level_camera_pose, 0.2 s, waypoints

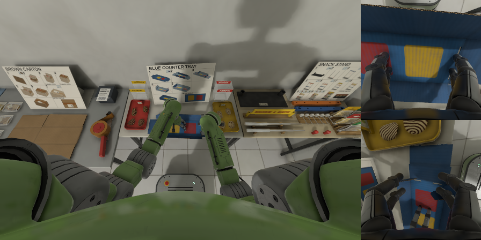R 161 759 364, 10 92 37, -1 37 -93, 71, tips 18 -44 147, 18 43 146, -18 43 147, -18 -44 147. L -42 809 376, 0 100 0, -100 0 0, 126, tips 17 74 147, 18 -75 147, -18 -74 146, -18 74 146. Base. Head 0 62. Camera 823, 0 88 47, 100 0 0
R540690341510592537499537407071t500500500i500500500m500500500r500500500 L490702344500600500400500500126t500500500i500500500m500500500r500500500 B500500500 E500500

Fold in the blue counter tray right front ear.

R546690337521591537504537407071m500501501r500500501 L489704340500600500400500500118t500497501i500503501r500498501 E503499
